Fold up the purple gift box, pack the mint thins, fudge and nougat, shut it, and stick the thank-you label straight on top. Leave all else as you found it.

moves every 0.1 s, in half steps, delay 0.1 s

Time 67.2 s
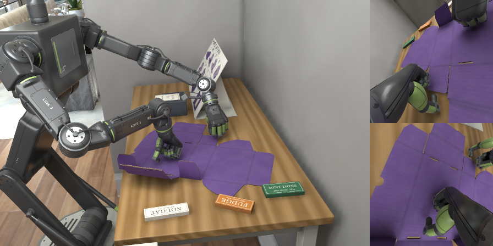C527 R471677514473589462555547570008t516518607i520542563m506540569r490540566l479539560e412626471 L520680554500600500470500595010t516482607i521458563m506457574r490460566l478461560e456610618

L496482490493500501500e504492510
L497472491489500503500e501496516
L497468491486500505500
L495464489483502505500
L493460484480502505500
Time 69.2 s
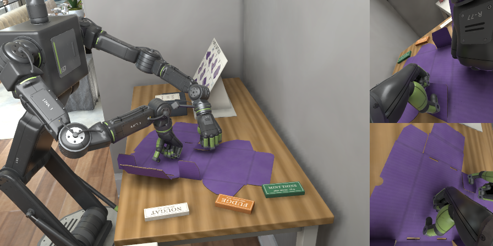C527 R471678514473589463555546570007t516518607i520542563m506540569r490540566l479539560e412626471 L510676526499600497470503595010t516482607i521458563m506457574r490460566l478461560e456608603

hold
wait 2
L500500500
L501502501
hold
L500500500
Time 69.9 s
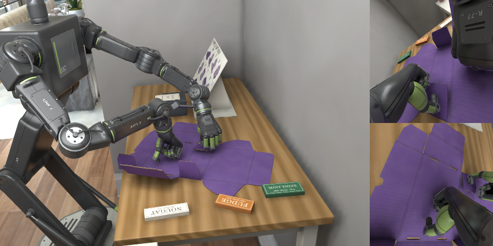C527 R471678514473589463555546570007t516518607i520542563m506540569r490540566l479539560e412626471 L511677526499600496470503595010t516482607i521458563m506457574r490460566l478461560e456608602

hold
hold
L499452501
L496408504
L486400520
L467424538
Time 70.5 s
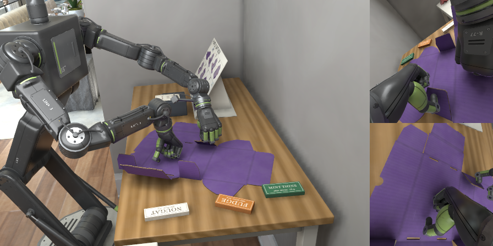C527 R471678514473589463555546570007t516518607i520542563m506540569r490540566l479539560e412626471 L511667526499600496470503595010t516482607i521458563m506457574r490460566l478461560e459604607

L451466559e504478596
L436506575503500500500
L431526581
L428530581
L429530579501500501500
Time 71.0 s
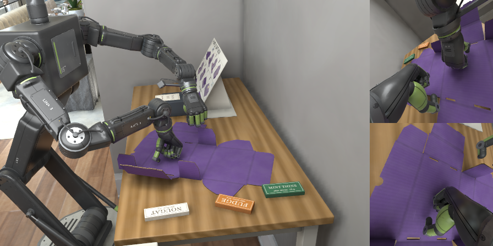C527 R471678514473589463555546570007t516518607i520542563m506540569r490540566l479539560e412627471 L497660542500600498470502595010t516482607i521458563m506457574r490460566l478461560e458599633

L429528579
L429528579503502500500
L431530578
L432538574
L439546564501500501500
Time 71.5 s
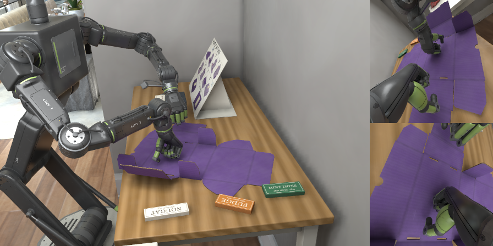C527 R471678514473589463555546570007t516518607i520542563m506540569r490540566l479539560e412626471 L478668564501600499470501595010t516482607i521458563m506457574r490460566l478461560e446601656

L461556535e476508524
L484556507e493518496
L497536494e500516489
hold
hold
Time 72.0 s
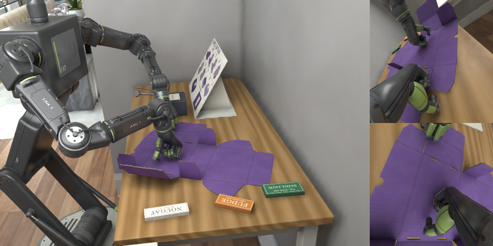C527 R471678514473589463555546570008t516518607i520542563m506540569r490540566l479539560e412626471 L469680572500600499470501595009t516482607i521458563m506457574r490460566l478461560e440604662

L496506484
L492504474
L492494477497500500500
L495484489493500501500
L496474490487500504500
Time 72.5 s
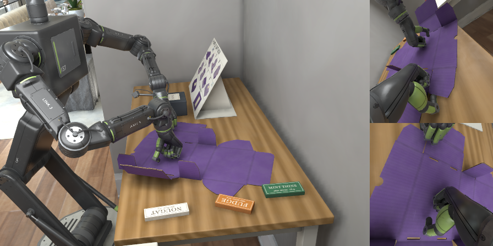C527 R471678514473589463555546570007t516518607i520542563m506540569r490540566l479539560e412626471 L468680569500600499470501595010t514483607i521458563m506457574r490460566l478461560e441605661

L497466489486500505500
L496462484483500505500
L495460480479500507500
L492458472477500508500
L488460464476500509500
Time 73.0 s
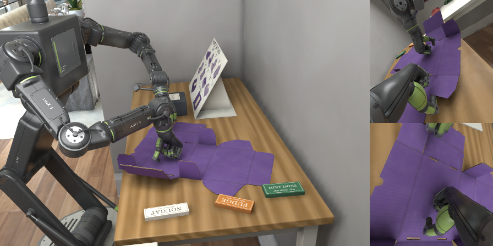C527 R471678514473589463555546570007t516518607i520542563m506540569r490540566l479539560e411626471 L468672568496599486470512595012t513484608i521458563m506457574r490460566l478461560e439602664

L488464459479500507500
L485474453484500504500
L484484446491498503500
L484490446
L483508447504500499500
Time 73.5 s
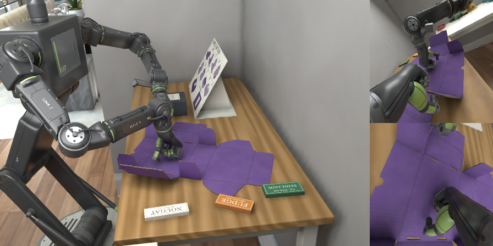C527 R471678514473589463555546570007t516518607i520542563m506540569r490540566l479539560e411626471 L464664556491595471469525592010t516482607i521458563m506457574r490460566l478461560e440603662

L485526450513500496500
L487538454521500493500
L488542462526500492500
L492544469527500491500
L493542476527498491500
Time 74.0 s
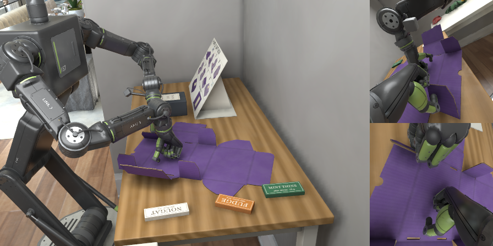C527 R471678514473589463555546570007t516518607i520542563m506540569r490540566l479539560e412626471 L460671545495599484470514594010t516482607i521458563m506457574r490460566l478461560e445613649

L496524487
L499508496506500497500
hold
hold
L500454500e514476506
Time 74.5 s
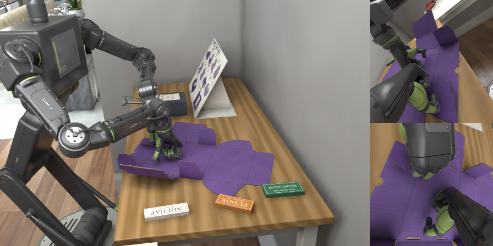C527 R471678514473589463555546570007t516518607i520542563m506540569r490540566l479539560e412626471 L460677542499600497470503595010t516482607i521458563m506457574r490460566l478461560e446616642

L503410503e524454513
L515402516
L529424533
L549466553
L565504568503500500500
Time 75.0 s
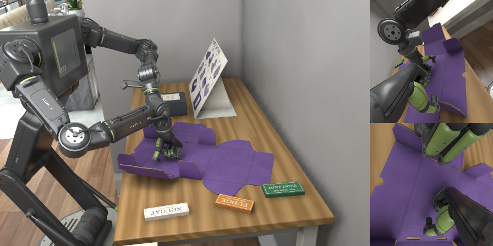C527 R471678514473589463555546570007t516518607i520542563m506540569r490540566l479539560e412626471 L463659546500600496470503595010t516482607i521458563m506457574r490460566l478461560e450606647

L574524576
L574528576
L572528575
L572526575501500499500
L572526575
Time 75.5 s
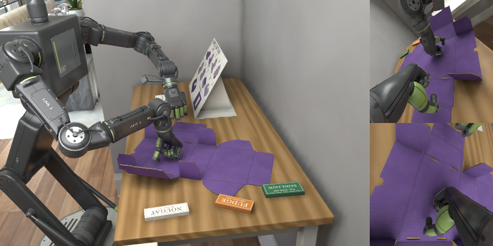C527 R471678514473589463555546570007t516518607i520542563m506540569r490540566l479539560e412626471 L482664566499600498470502595010t516482607i521458563m506457574r490460566l478461560e446600658

L572528575504500499500
L569536569
L561548558
L536556532
L513554507e503524480
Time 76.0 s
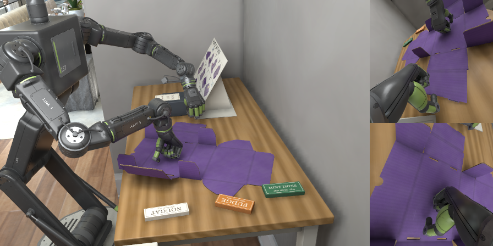C527 R471678514473589463555546570007t516518607i520542563m506540569r490540566l479539560e411626471 L500673585500600499470501595010t516482607i521458563m506457574r490460566l478461560e444602658

L500534494e503512489
L499512496e501502496
hold
hold
R490524496 L492506483
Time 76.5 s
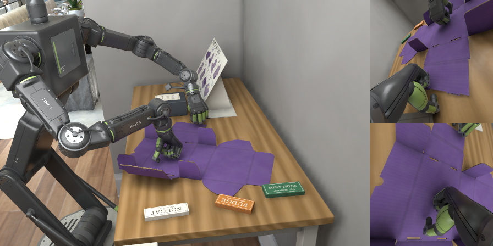C527 R471678514473589463555546570008t516518607i520542563m506540569r490540566l479539560e412626471 L502680586500600500470500595009t516482607i521458563m506457574r490460566l478461560e445605656

R490526496 L486504469
L488494473496500501500
L495482486491500503500
L496470487487500504500
L495460486484500504500
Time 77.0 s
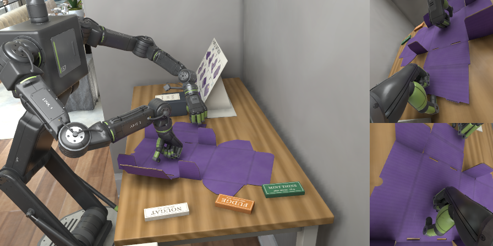C527 R471678514473589463555546570007t516518607i520542563m506539568r490540566l479539560e411626471 L501679583499600497470502595011t514483608i521458563m506457574r490460566l478461560e445605656

L492458480480500505500
L489458474479500507500
L488460467479502507500
L487462463477502508500
L485468459481500507500
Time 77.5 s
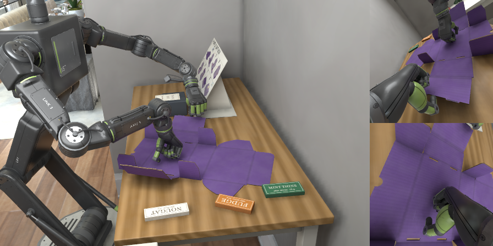C527 R471678514473589463555546570007t516518607i520542563m506539568r490540566l479539560e411626471 L499669579495598481470517594011t513484607i521458563m506457574r490460566l478461560e443605658

L487478460487500507500
L496500490500500503500
L509520530513500496500e500488508
L516524554520500492500
L517530555523500492500
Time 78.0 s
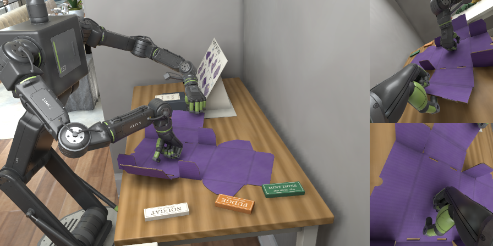C527 R471678514473589463555546570007t516518607i520542563m506539568r490540566l479539560e411626471 L499666577493597477469520593010t516482607i521458563m506457574r490460566l478461560e442605658

L511560537528500492500
L507582516530500491500
L503558503521500493500
L501520499
hold
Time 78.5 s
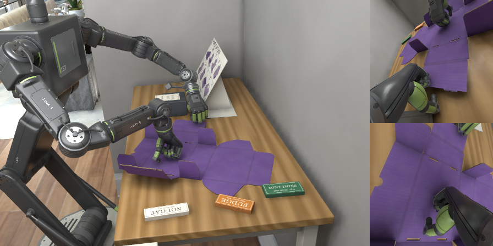C527 R471678514473589463555546570007t516518607i520542563m506539568r490540566l479539560e411626471 L502680586500600499470501595010t516482607i521458563m506457574r490460566l478461560e444606656

hold
L493500479496500501500
L488498462493500501500
L485498456e507502490
L489494466496500501500e507498493
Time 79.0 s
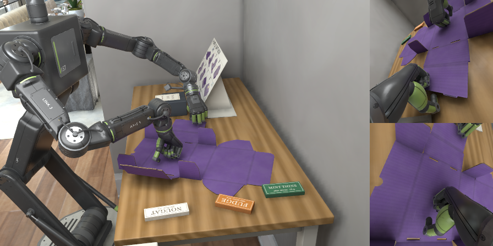C527 R471678514473589463555546570007t516518607i520542563m506539568r490540566l479539560e412626471 L501680583500600497470502595010t516482607i521458563m506457574r490460566l478461560e444606655

L493478479490500504500e500498503
L497458491481500507500e491498514
L497452494476500507500e488500517
L496450490474500508500
L497450489474500508500
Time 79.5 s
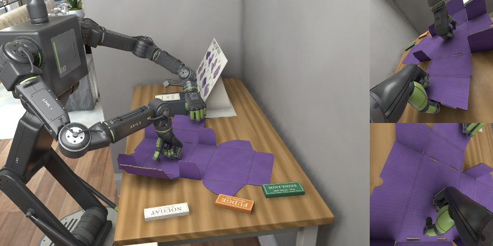C527 R471678514473589463555546570007t516518607i520542563m506539568r490540566l479539560e412627471 L499673578496599485470513594010t516482607i521458563m506457574r490460566l478461560e444606657

L496450487477500508500
L492440472486500505500
L487428454493502504500
L481426443496502501500
L477434433
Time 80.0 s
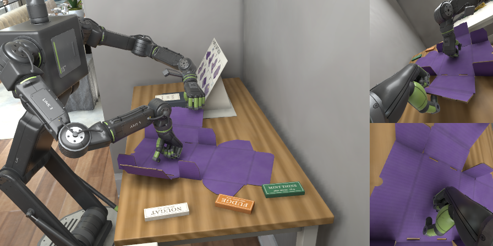C527 R471678514473589463555546570007t516518607i520542563m506539568r490540566l479539560e411627471 L497658571490595469469527591010t516482607i521458563m506457574r490460566l478461560e443605659

L474446425499500501500e526474481
L475456419e530476471
L473470415507500499500e535474461
L473482415513500496500
L484492446510500496500
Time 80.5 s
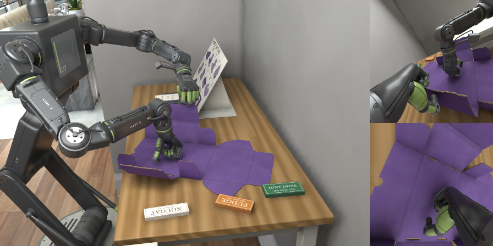C527 R471678514473589463555546570007t516518607i520542563m506539568r490540566l479539560e412626471 L490644551490595470469526592010t516482607i521458563m506457574r490460566l478461560e450598652

L495496480
hold
hold
L494466514499494501500
L483442525500488503500
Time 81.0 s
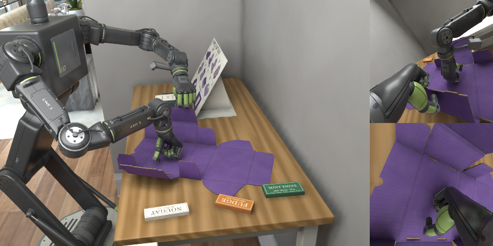C527 R471678514473589463555546570007t516518607i520542563m506539568r490540566l479539560e412626471 L488643544492596474470522593010t516482607i521458563m506457574r490460566l478461560e454596647

L459478520507478502500
L435538507513470502500
L422566500516466502500
L422570497516464502500
L425570497516464502500
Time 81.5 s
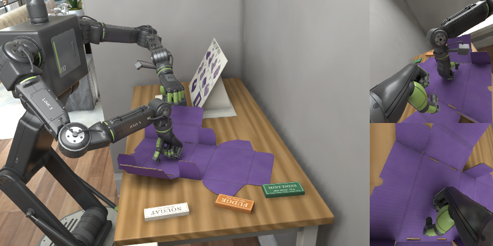C527 R471678514473589463555546570007t516518607i520542563m506539568r490540566l479539560e412626471 L476644549496598480450515585010t516482607i521458563m506457574r490460566l478461560e450595654

L425572497514464500500
L427570496516464499500
L428572497517464500500
L434578497516466502500
L442582498514470500500e473568451
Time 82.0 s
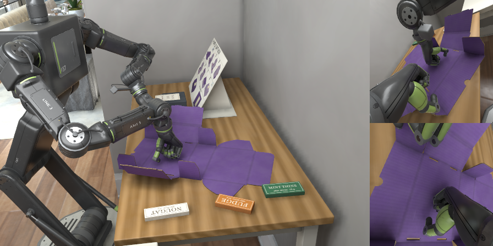C527 R471678514473589463555546570007t516518607i520542563m506539568r490540566l479539560e412626471 L455663549500600493425504566010t516482607i521458563m506457574r490460566l478461560e445615645

L466578497508480500500e475548466
L493566496e482528484
L504538499
L503514500
hold
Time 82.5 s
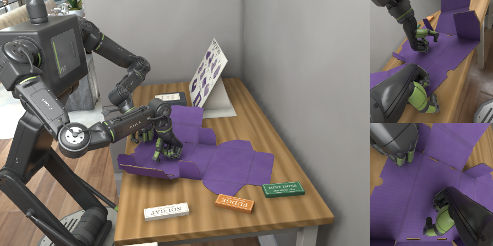C527 R471678514473589463555546570007t516518607i520542563m507539569r490540566l479539560e412627471 L447680548500600499416501554009t516481606i521458563m506457574r490460566l478461560e440626638

hold
L518508496501500499500
L531504492
L528494492499500496500
L520484498497500491500
L516472496496500487500
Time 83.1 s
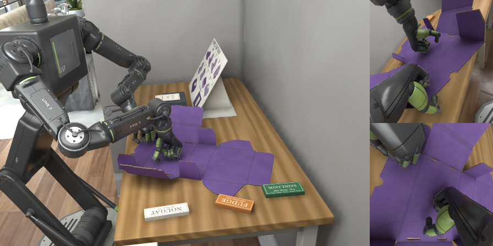C527 R471678514473589463555546570007t516518607i520542563m507540569r490540566l479539560e412627471 L450679547500600500416500554012t518485608i521458563m506457574r490460566l478461560e441625637

L516464496496500484500
L520458495493500481500
R487526496 L526456492493500479500e508488503
L530454491492500477500e510488499
L536454488492500477500e510490499
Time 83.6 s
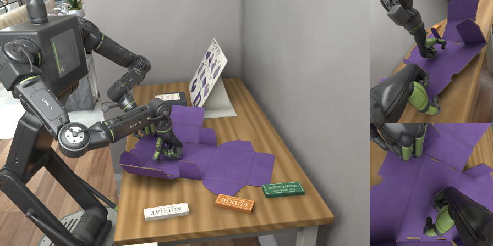C527 R471678514473589463555546569008t516518607i520542563m507540569r490540566l479539560e412626471 L453671547514599496417514554015t518487609i521458563m506457574r490460566l478461560e441624638

L541462485493500479500e510490496
L548468484495500480500
L550478483
L551488484
L548494487
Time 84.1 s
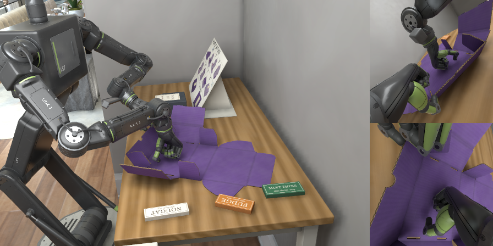C527 R471678514473589463556546569008t516518607i520542563m507540570r490540566l479539560e412626471 L461662544529595491420529553011t517484607i521458563m506457574r490460566l478461560e444622637

L541494488
L526496492
L511498497
hold
hold
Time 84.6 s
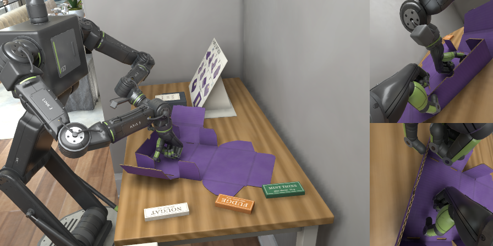C527 R471678514473589463556545570008t516518607i520542563m507540569r490540566l479539560e412626471 L468661542529595491420530552011t517483607i521458563m506457574r490460566l478461560e446620636

L500464503501502504500e514480503
L494432506503504509500e525464503
L491430506503504509500e524464502
L491450506503504506500e517474500
L497470503
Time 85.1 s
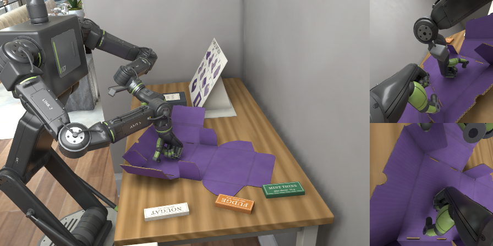C527 R471678514473589463556545570008t516518607i520542563m507540569r490540566l479539560e412626471 L467650543524597492420525554010t516482607i521458563m506457574r490460566l478461560e449615637

L499488501501500501500
L500498500
hold
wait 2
R486526497 B500500499
R489526500 L501500501 B500501497
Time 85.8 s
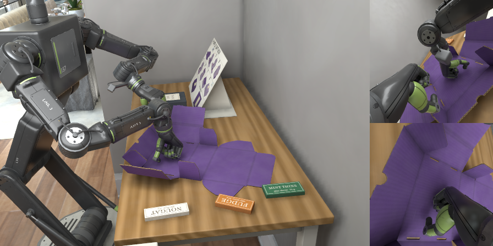C527 R471678514473589463556545570008t516518607i520542563m507540569r490540566l479539560e412627471 L467648543523597492420524555010t516482607i521458563m506457574r490460566l478461560e451613636

R491526503493496510500 L504500504500498500500 B499502494
R496526504493494510500 L506500509500496500500 B498503491
R497526506494494511500 L505498511500494500500 B498503488
R498526510494494511500 L507498513500494500500 B497504486
R501526510494492511500 L511498512500494500500 B497505483
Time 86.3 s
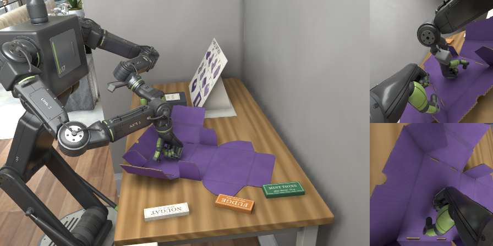C527 R472678514473589463555546569007t516518607i520542563m507540569r490540566l479539560e411626473 L467647543523597492420524555010t516482607i521458563m506457574r490460566l478461560e452613636

R503526511494490508500 L510498513500492500500 B496506481
R504526513494490508500 L510500516500490500500 B496506479
R505526514494490511500 L510500516500492500500 B496506478
R505526514494490511500 L511500517500492500500 B496507478
R505526514496490510500 L512500516500490500500 B496507477
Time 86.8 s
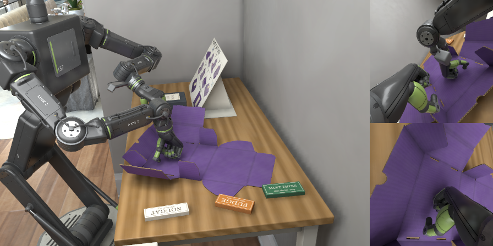C527 R472678514473589462555546570007t516518607i520542563m507540569r490540566l479539560e408625478 L467647543523597492420524555010t516482607i521458563m506457574r490460566l478461560e455613635

R505526514494490508500 L511498517500490500500 B496507477
R505526514494490508500 L510498516500492500500 B496506478
R504526513496492510500 L511500514500492500500 B496506479
R503526511496492510500 L510500513500492500500 B496506480
R501526510494492511500 L508500511500492500500 B496506482
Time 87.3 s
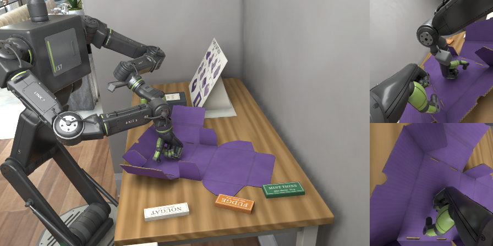C527 R472678514473589463555546570008t516518607i520542563m507540569r490540566l479539560e405623484 L467647543523597492420524555010t516482607i521458563m506457574r490460566l478461560e459613634

R498526507494492511500 L507500510500494500500 B497505484
R497526506496494510500 L506498509500496500500e503492506 B498504486
R494526503494496508500 L506498506500496500500 B498503490
R492526500494496508500 L504498504 B498502493
B499501495
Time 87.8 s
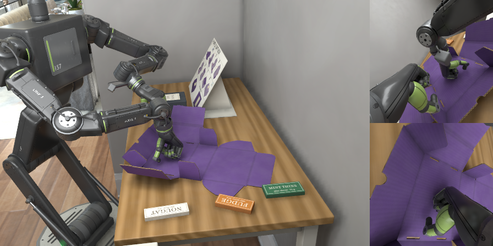C527 R472678514473589462555546569008t516518607i520542563m507540569r490540566l479539560e403621488 L467648543523597491420524555010t516482607i521458563m506457574r490460566l478461560e462612633

hold
hold
R499500499500500500500
Lt500500502i499504507m500500502
Lt501506510i499504532m499498516
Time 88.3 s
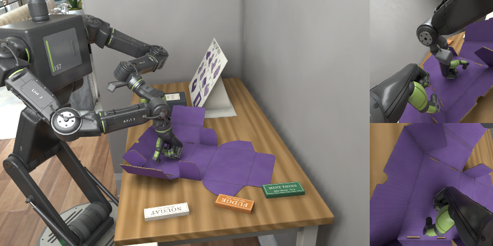C527 R472677513475590464556544570009t516518607i520542563m506542572r490540566l479539560e402621488 L467648542523597491420524555010t516482607i521458564m506457574r490460566l478461560e462612633

Lt501517516i501481556m499486536
Lt501526514i503446554m499455546
Lt498524506i503435529m501442534
Li502456505m501457514
Li501481497m501475501
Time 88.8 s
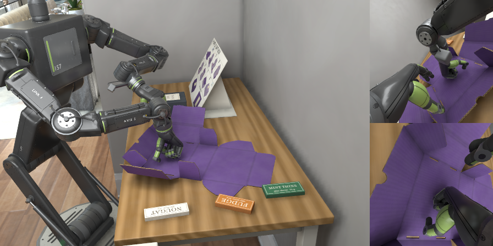C527 R472677513474589463556545570009t516518607i520542563m506542572r490540566l479539560e402621488 L467647542523597491420524555087t516509624i523406627m505409626r490460566l478461560e462612633

Li501492498
hold
hold
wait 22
L544496499503512500500t500494501i500503500m500504500
L588494499506524500500t500490501i500505500m500505500
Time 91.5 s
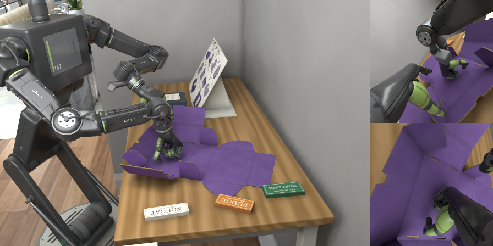C527 R472677513474589463556545569009t516518607i520542563m506542572r490540566l479539560e402621488 L467648542523597491420524555096t515512623i524396625m506394625r490460566l478461560e462612633

L609490501506528500500t500491501i500504500m500505500
L607490502504528499500t500493500i500500499m500505500e514448534
L606490500504530499500t500494500i500497498m500505500e514448523
L598490500506532500500t500494500i500496498m500505500
L574490501506534500500t500493500i500491497m500505500
